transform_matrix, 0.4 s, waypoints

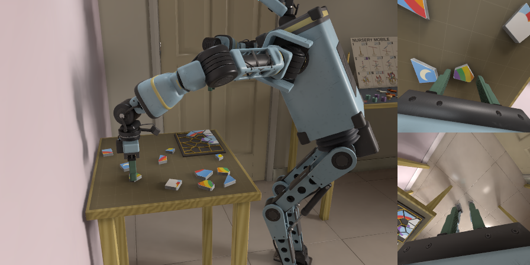R 477 -88 151, 0 1 -100, 0 -100 -1, 27. L 475 631 25, 0 0 -100, -59 81 0, 60. Base. Camera -124 1465 542, 37 -86 -35, -92 -39 -1
right matrix: 1.000 0.001 -0.002 0.477 0.001 -1.000 0.007 -0.088 -0.002 -0.007 -1.000 0.151; gripper: 0.027
left matrix: -0.809 -0.588 0.001 0.475 -0.588 0.809 0.005 0.631 -0.004 0.003 -1.000 0.025; gripper: 0.060
base: 0.000 0.000 0.000

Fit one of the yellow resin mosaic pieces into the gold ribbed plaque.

left matrix: -0.809 -0.588 0.002 0.475 -0.588 0.809 0.005 0.631 -0.004 0.003 -1.000 0.021; gripper: 0.042
